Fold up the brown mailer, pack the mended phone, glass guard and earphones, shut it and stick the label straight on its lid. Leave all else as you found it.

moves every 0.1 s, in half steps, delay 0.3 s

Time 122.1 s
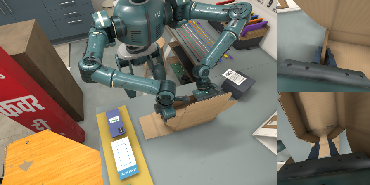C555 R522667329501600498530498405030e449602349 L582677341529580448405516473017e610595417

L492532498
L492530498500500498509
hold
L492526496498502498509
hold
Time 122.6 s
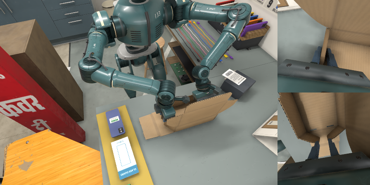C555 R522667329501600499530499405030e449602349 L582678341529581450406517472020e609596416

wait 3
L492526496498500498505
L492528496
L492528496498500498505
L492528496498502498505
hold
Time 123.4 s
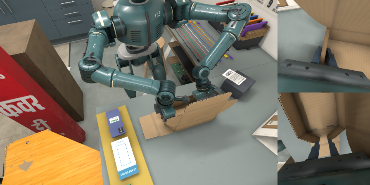C555 R522667329501600499530499405030e449602349 L582678341529581450405517472018e609596416

L492530496498502496505
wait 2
L492530496498502496509
hold
L492532496
L492532496498500496509
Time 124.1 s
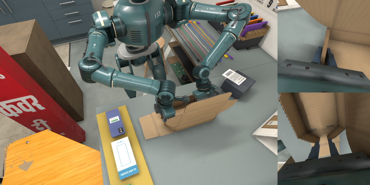C555 R522667329501600499530499405030e449602349 L582678341528582449405515472017e610596416

hold
L492532496498500498510
L492532496498500498505
hold
hold
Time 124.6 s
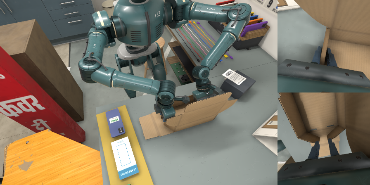C555 R522667329501600499530499405030e449602349 L581679341528582450405516473027e610596416

L494528498
L494522498
L494514498
hold
R500512500
hold
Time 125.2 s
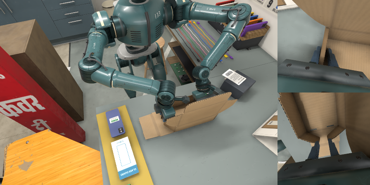C555 R521667329501600499530499405030e449602349 L581679341528582450405516474024e609596416

hold
R500500500
R498490498502500500506
R484490490506496500500
R468498479510490502500
R470512477516482504500 L496516498
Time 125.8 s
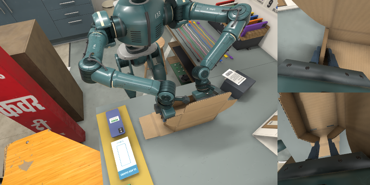C555 R521667329500600500530500405031e449602349 L581679341529582450405517473024e609596416

R482520484518476502500
R488524486520476502500
R490522486520478504500
R496516492512484502500
R500508498502496500500
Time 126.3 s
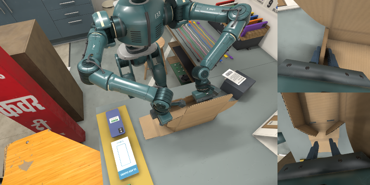C555 R516668325498599511543511411036e449606349 L581679341529581450405517473024e609596416

R506506504492512500500
R512506510484522498500
R518506514480526496500
R522506516478526496505
R544506519476522496500
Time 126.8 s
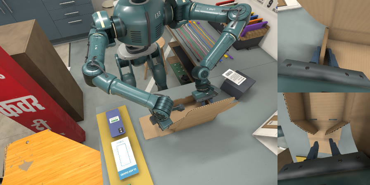C555 R515671325496599514546514412036e449607349 L581679341529581450405517473024e609596416

R564504521476514496518
R570502523484506496500
R562502519492502498519
R548502513
R534502509500500500519
